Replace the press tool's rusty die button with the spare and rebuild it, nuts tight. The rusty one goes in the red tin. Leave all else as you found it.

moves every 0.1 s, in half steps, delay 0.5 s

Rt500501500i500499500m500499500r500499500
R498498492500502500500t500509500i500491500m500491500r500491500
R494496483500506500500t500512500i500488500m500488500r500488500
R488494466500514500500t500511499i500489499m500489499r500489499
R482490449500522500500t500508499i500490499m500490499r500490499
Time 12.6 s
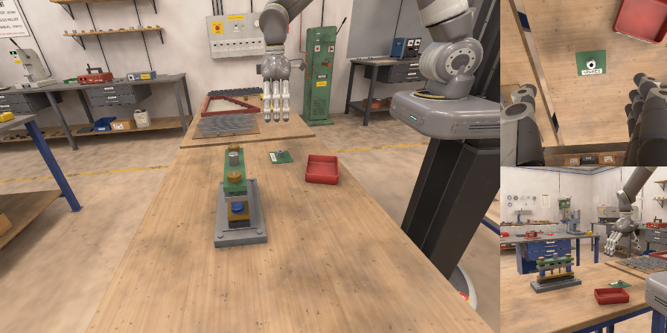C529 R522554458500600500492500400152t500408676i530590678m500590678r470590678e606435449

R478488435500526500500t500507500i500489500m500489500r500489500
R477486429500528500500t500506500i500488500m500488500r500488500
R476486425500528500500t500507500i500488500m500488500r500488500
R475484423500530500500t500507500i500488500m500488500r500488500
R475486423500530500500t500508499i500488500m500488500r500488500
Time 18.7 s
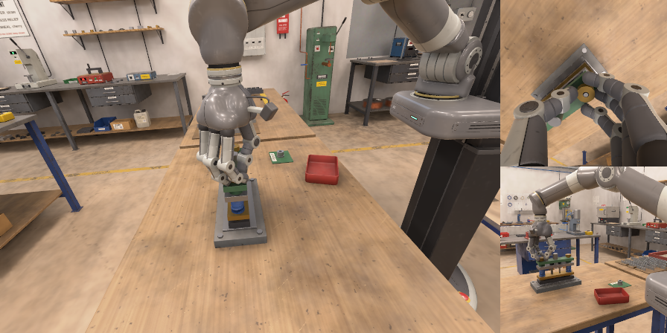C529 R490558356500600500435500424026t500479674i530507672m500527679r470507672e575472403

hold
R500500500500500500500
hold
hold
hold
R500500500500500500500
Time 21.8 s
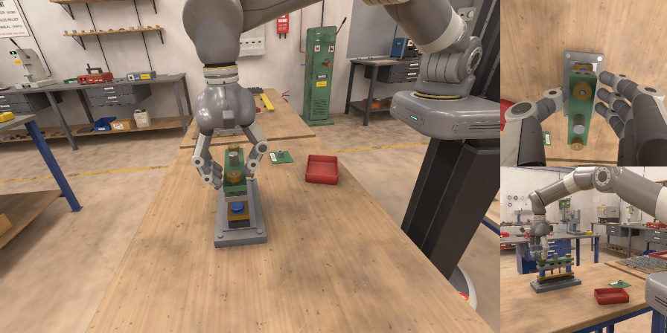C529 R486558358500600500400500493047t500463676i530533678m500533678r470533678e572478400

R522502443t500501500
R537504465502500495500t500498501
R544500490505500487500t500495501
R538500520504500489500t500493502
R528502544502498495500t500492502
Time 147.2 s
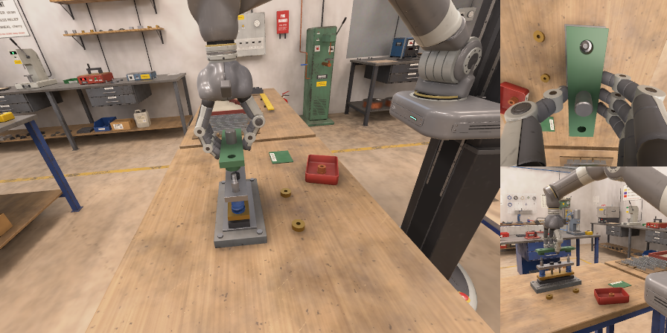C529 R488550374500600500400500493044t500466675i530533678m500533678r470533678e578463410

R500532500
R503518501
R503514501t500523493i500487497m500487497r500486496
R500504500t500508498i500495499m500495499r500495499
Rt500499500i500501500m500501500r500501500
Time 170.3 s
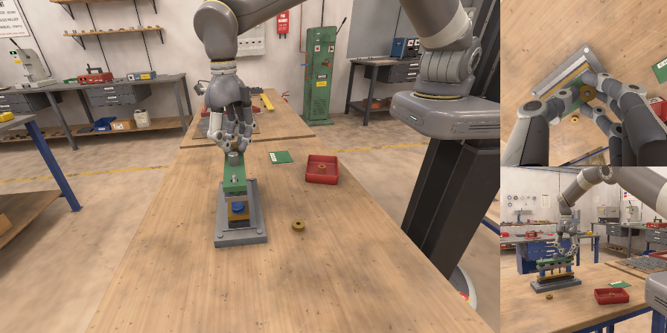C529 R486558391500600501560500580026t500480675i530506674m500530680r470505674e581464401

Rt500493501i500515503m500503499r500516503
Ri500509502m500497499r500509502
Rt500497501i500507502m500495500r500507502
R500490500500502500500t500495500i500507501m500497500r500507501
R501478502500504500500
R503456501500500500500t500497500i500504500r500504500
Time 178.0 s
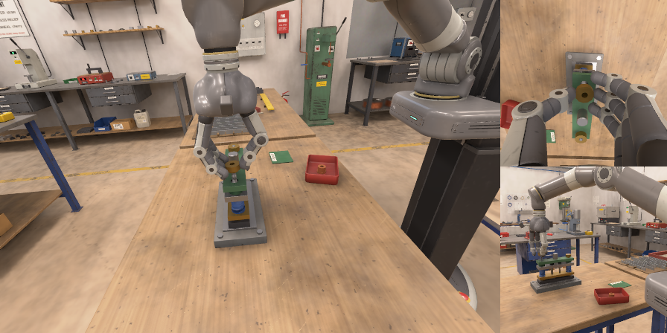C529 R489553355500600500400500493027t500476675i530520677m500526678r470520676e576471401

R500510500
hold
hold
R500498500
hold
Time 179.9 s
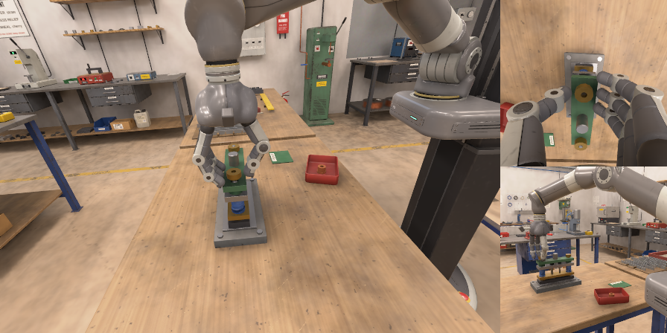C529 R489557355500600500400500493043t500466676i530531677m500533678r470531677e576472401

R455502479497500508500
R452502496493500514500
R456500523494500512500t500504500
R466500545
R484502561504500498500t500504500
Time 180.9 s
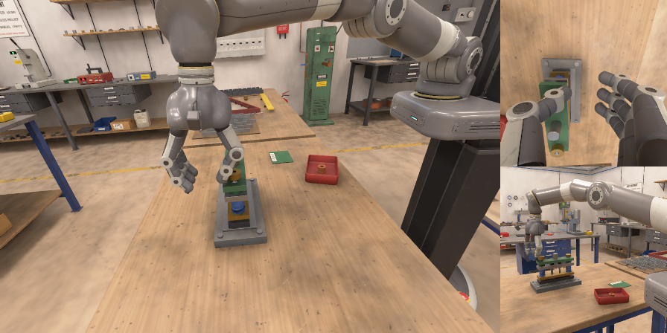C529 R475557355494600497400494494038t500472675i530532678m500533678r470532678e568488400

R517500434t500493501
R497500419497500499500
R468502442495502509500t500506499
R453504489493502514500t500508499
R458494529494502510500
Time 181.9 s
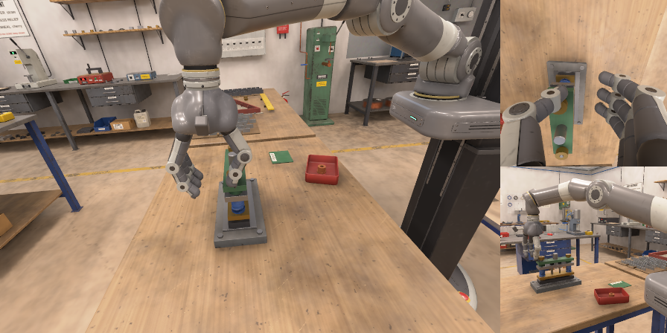C529 R478557348494600496400494493047t500463676i530532678m500533678r470532678e569488397

R543498475t500497500
R534498455
R516498435t500497500
R494500423496500502500
R467502449495500509500t500509499
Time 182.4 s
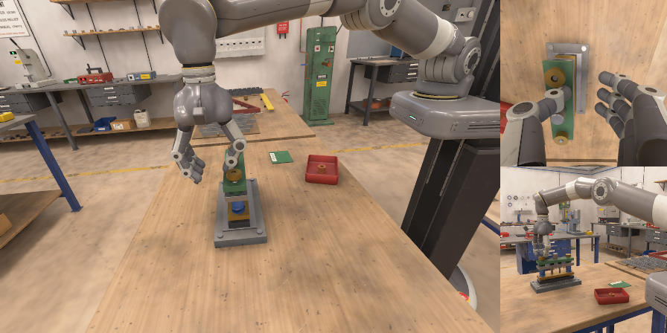C529 R480558361500600500400500494043t500467676i530532678m500533678r470532678e570481402

R453502494495502513500t500508499
R457496527494502512500t500504500
R466498545498502505500
R483500561503502496500t500501500
R505504566506500488500
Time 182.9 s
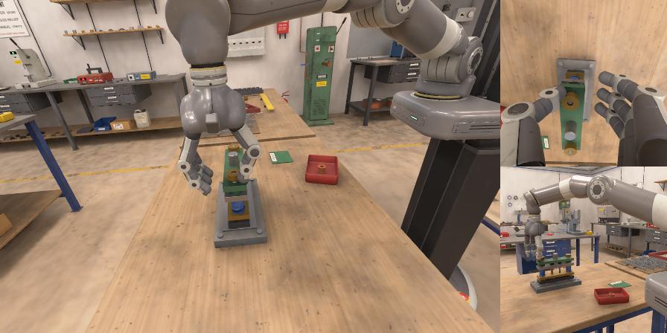C529 R482558348498600499400498492048t500462676i530532678m500533678r470532678e570486396

R530504541504498489500t500493501
R544502508504498494500t500493501
R545496479t500496501
R534498455t500495501
R514498436t500495501
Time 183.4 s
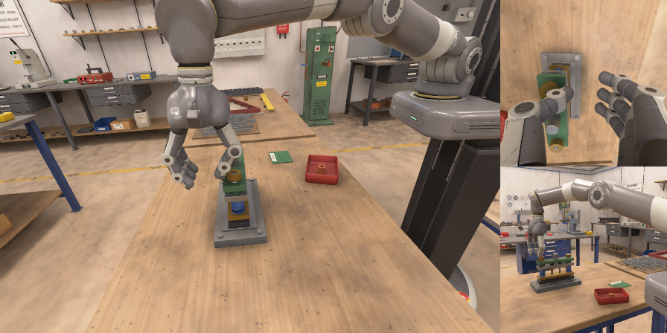C529 R475558359497600498400497494040t500470675i530532678m500533678r470532678e567488401

R493500424498500501500
R466504452495502509500t500507499
R453504494493502514500t500508499
R457496525494502512500
R463500544t500505499
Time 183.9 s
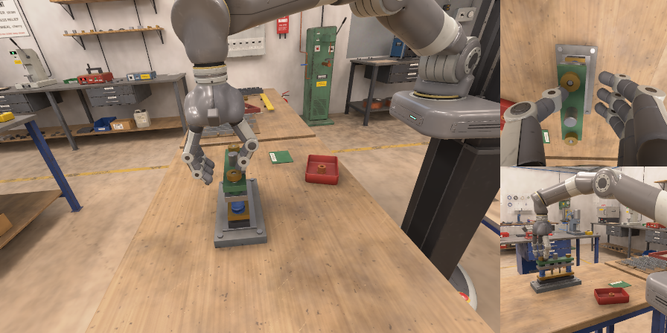C529 R484558356500600500400500493054t500456677i530532678m500533678r470532678e572480399

R479502563503500496500t500505499
R503502572506498490500
R530504545505498491500t500494501
R544500508504498494500t500494501
R543498478
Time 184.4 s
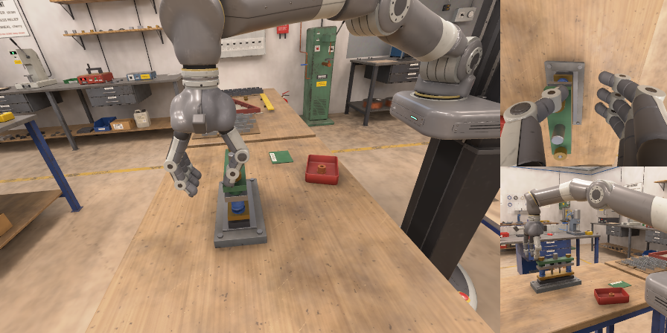C529 R476558350493600496400493494043t500467676i530532678m500533678r470532678e569488398

R534500460
R525498455t500495501
R514500460
R500500480
R494500501t500504500
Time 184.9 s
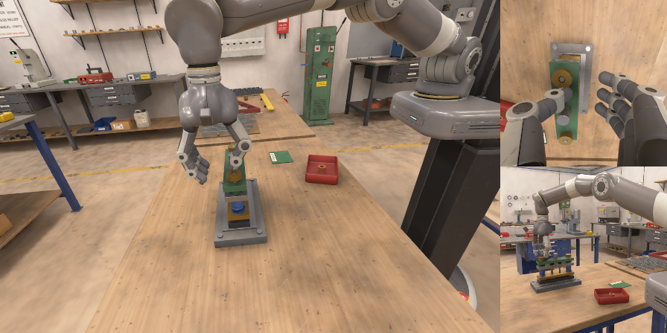C529 R482558361500600501400500493042t500468675i530532678m500533678r470532678e571479402

R493498508
R493498503t500506500
R484498485t500506499
R474500468499502503500t500508499
R462500471497502508500
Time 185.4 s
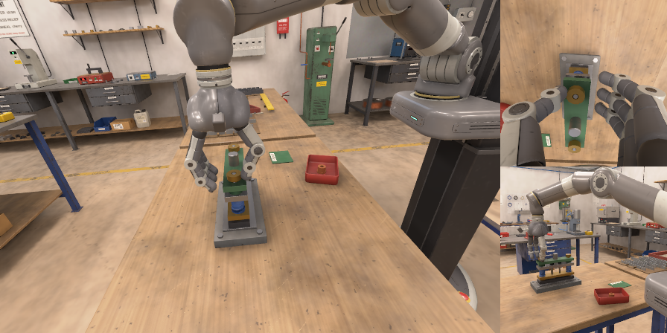C529 R486558354500600500400500492050t500460676i530532678m500533678r470532678e573478399

R452500492493500514500t500510498
R456498523494500512500t500509498
R466500545498500505500
R483502557504498498500t500503499
R509502556506498490500t500498500
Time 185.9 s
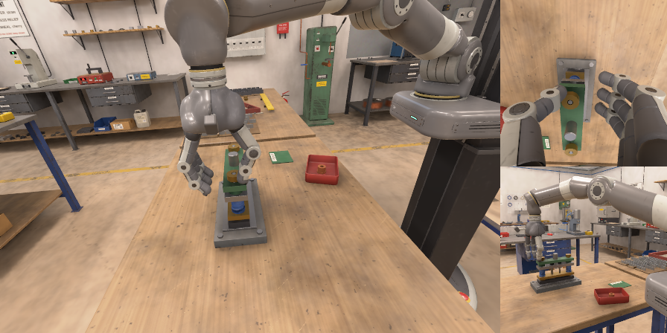C529 R482558349498600499400498494049t500461677i530532678m500533678r470532678e570487396

R528500535505500491500t500496501
R542500509504500494500t500494501
R542498482t500493502
R534500455t500492502
R515500433t500491502
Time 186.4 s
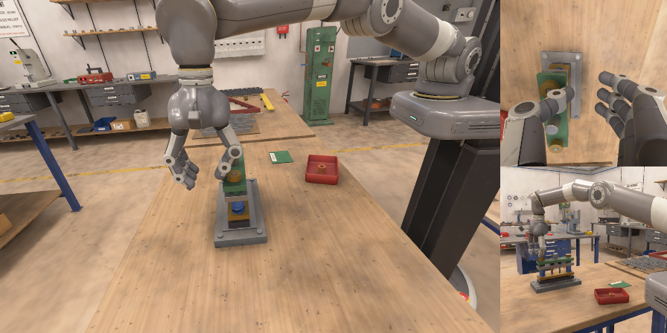C529 R476558359497600499400497493038t500472674i530532678m500533678r470532678e567487401

R503502419497498499500t500492501
R505504440496478502500
R517504503500456500500t500507499
R531494543500444500500t500505499
R528494540498434501500t500505500
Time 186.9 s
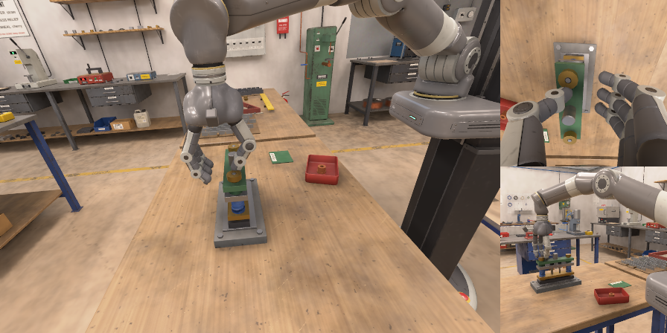C529 R483558359500600501400500493051t500459677i530532678m500533678r470532678e571481400

R511500515500418500500t500503500
R501504502502404499500
R498500501502400499500
R498498501500400500500
R499500498500400500500
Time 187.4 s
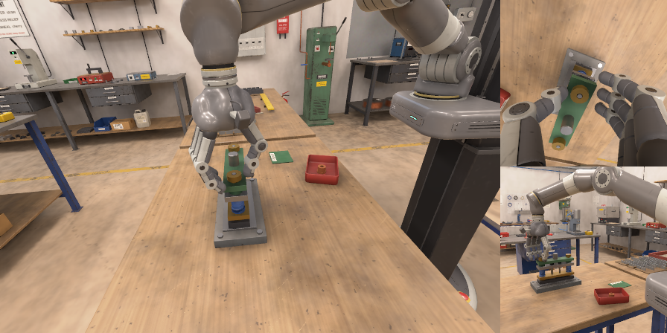C529 R489558356499600500413499450047t500463676i530532678m500533678r470532678e575472402

R499500498500400500500
R498500501500402500500
R498500501500402500500
R498500501502402499500
R499500498502406499500t500503500i500498501m500497500r500498501
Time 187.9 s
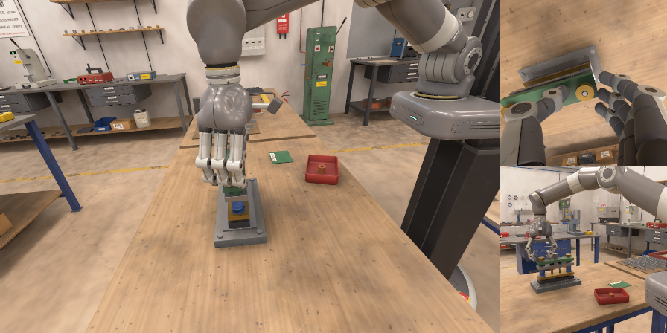C529 R489558356500600500491500400046t500464676i530532678m500533678r470532678e573473406

R499500498500438500500t500511500i500490501m500488500r500490501
R498500501500478500500t500512500i500488500m500487500r500488500
R501500502500496500500t500512500i500487500m500487500r500487500
Rt500501499i500500499m500498498r500500499
Rt500507496i500499498m500495497r500499498
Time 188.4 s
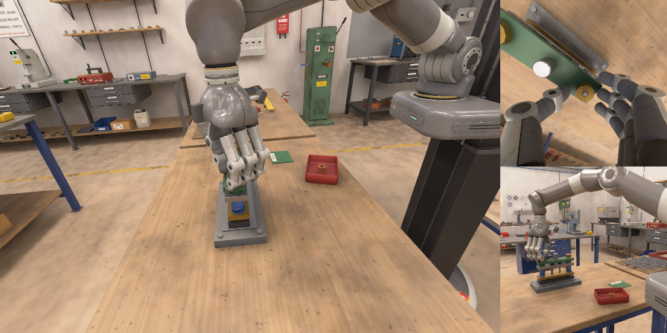C529 R489558356500600500576500435045t500465676i530532678m500533678r470532678e570475409

Rt500516493i500496497m500490496r500496497
Rt500521491i500491496m500486495r500491496
R500498500t500519492m500485495
Rt500520492i500493498m500481494r500493498
Rt500518493r500496500
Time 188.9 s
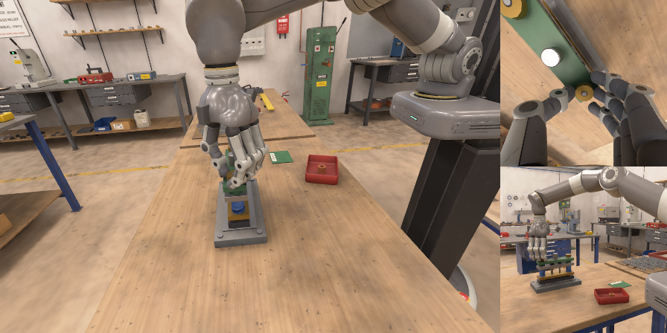C529 R489558355500600500582500443029t500474676i530522678m500526679r470522677e570475409

Ri500497500m500479494
Rt500518492r500498500
R504498498500504500500t500519492i500498500m500478494
R504498498500536500500
R504498500500576500500
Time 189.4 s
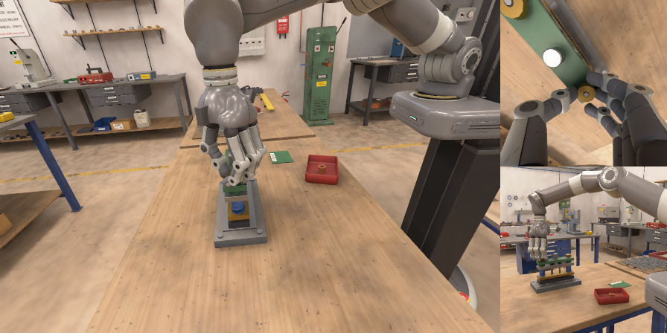C529 R488559356500600500582500443026t500479674i530511674m500528678r470511674e570475409

R506498499500596500500
R505498497501600502500
R505498497501602502500
R505498497500602500500
R505498496500602500500
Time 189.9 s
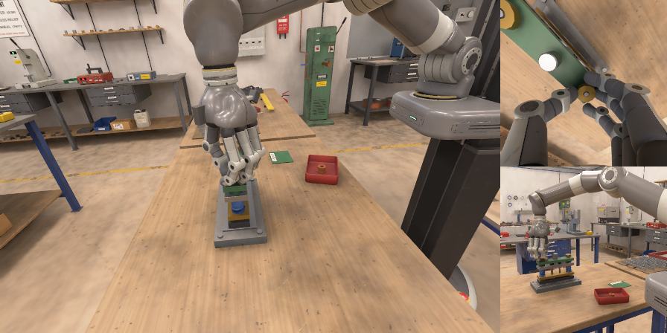C529 R488559356501600500562499422026t500479674i530509674m500528679r470510674e570475409

R504498494500602500500
R504498494500602500500
R504498494502600499500
R503498492502600499500
R501498493500602500500
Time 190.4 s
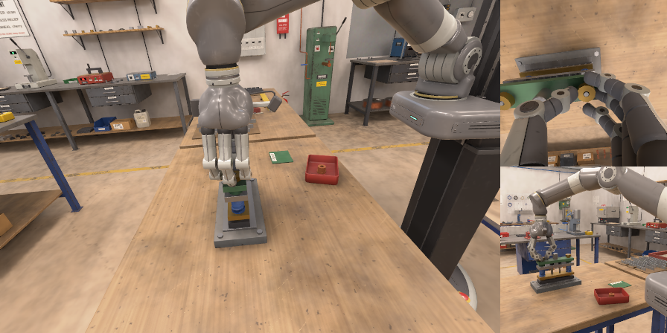C529 R489559356500600500471500404026t500479674i530509674m500528679r470510674e573472406

R499498494500602500500
R499498494500602500500t500519492i500499500m500478493r500498500
R498498496500604500500
R496498497500602500500
R496500500500602500500
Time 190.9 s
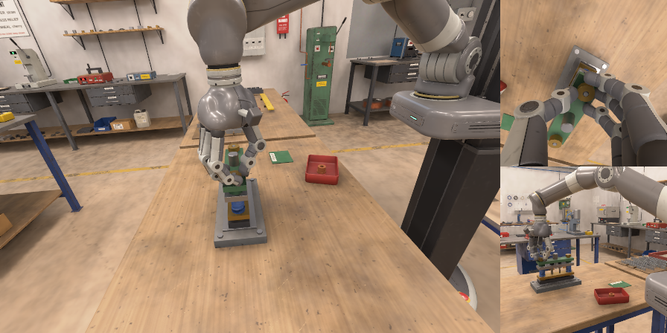C529 R490559356500600500405500470024t500479674i530509674m500526679r470510674e576472401

R496500500500600500500
R497500504502570499500t500518493m500475492
R503500507502530499500t500517493i500499500m500473491r500498499
R505500506500508500500m500474491r500499500
R503502505
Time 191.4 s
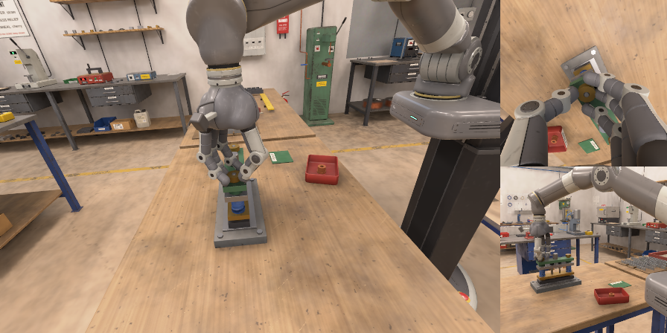C529 R490558354500600500421500561025t500480674i530508673m500528680r470508674e578473396

hold
R501498502500500500500
hold
hold
hold
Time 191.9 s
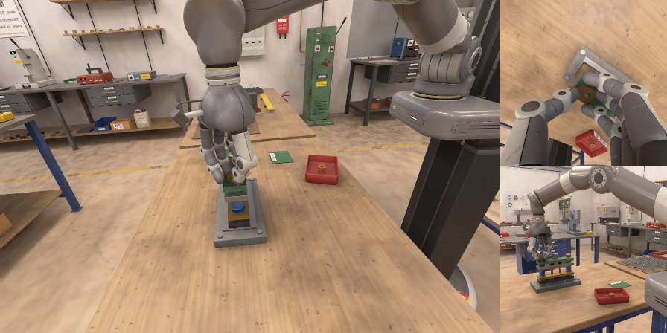C529 R489558354499600500443500582024t500481674i530507673m500528680r470507674e578473395

R501500502
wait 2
Rt500517494m500473491
hold
Rt500509497m500484496
Rt500501499m500498500
R501500502t500498499i500501500m500501499r500501500
Rt500497499i500503500m500502499r500503500
Rt500497499i500505500m500503499r500505500
Rt500493501i500513502m500506500r500513502
Rt500491501i500515503m500502499r500515503
Rt500493502i500514504m500498499r500514503
Ri500509503m500495499r500509502
Ri500505502r500505502
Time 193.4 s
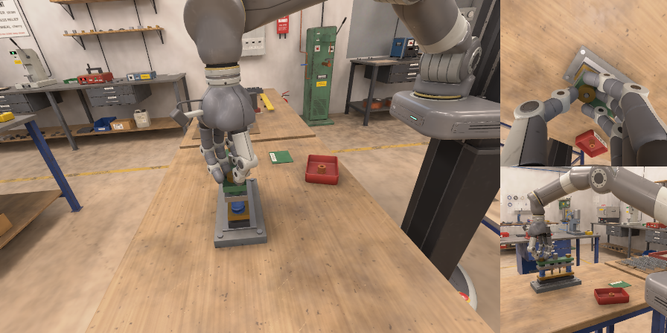C529 R489558354500600500443500582029t500479674i530509673m500531680r470509674e578474395

R500492500t500492501i500510501m500505500r500510501
R502480504t500484500i500518500m500514499r500518500
R503456505t500483500i500517500m500515500r500517500
R502426504
R501406502
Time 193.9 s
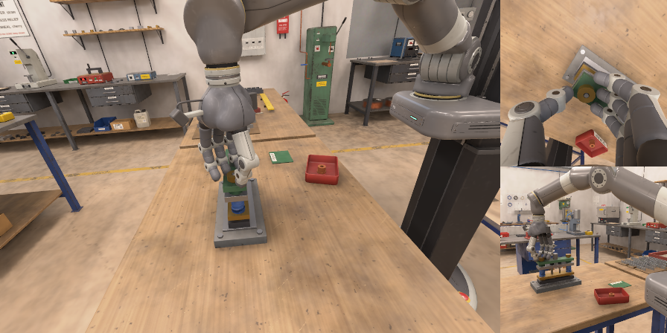C529 R489558354500600500443500582037t500470676i530526678m500531679r470526677e578474395

R500402500
R500416500t500499500
R500442500501500497500
R500468500
R500490500
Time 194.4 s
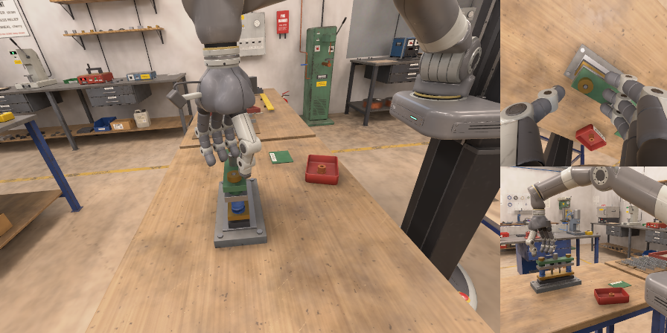C529 R489545354499600500443500582068t500454676i530544678m500545678r470544678e580470396

hold
R501500502
hold
hold
hold
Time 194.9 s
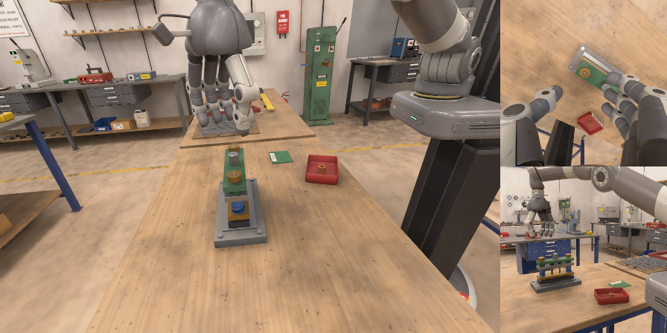C529 R489528354500600500443500582070t500453676i530545678m500546678r470545678e578472397

hold
hold
hold
hold
hold
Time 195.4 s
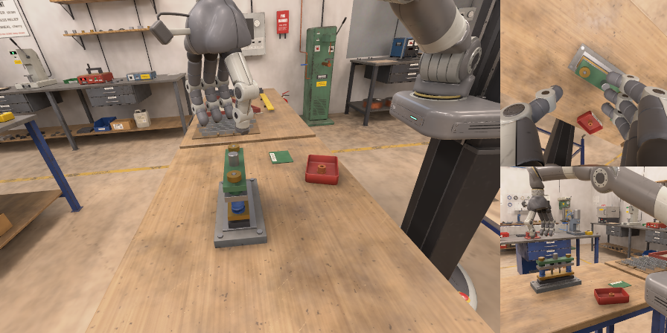C529 R489528355500600500443500582070t500453676i530545678m500546678r470545678e578473397

hold
hold
hold
hold
hold
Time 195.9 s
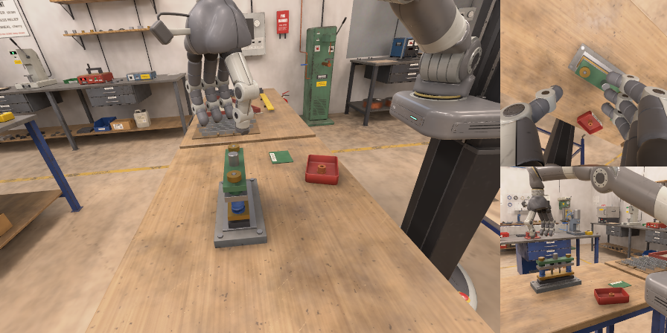C529 R489528355500600500443500582070t500453676i530545678m500546678r470545678e578473397

done
